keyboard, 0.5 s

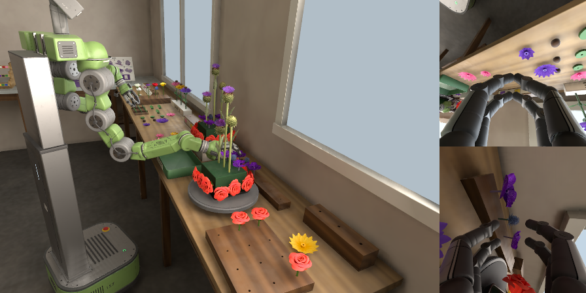R 103 585 1230, 93 34 10, 34 -94 4, 43, tips 19 -30 147, 18 30 146, -18 30 147, -18 -30 147. L -540 518 1849, 58 81 -10, 9 5 99, 0, tips 19 8 146, 18 -5 146, -18 -6 146, -18 7 145. Base. Camera 1530, 2 40 92, 100 -4 0

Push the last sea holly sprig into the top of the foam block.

R> d33 f13 w6 e1 x9 thumb 0 5 0 index 0 -4 0 middle 0 -5 0 ring 0 5 0
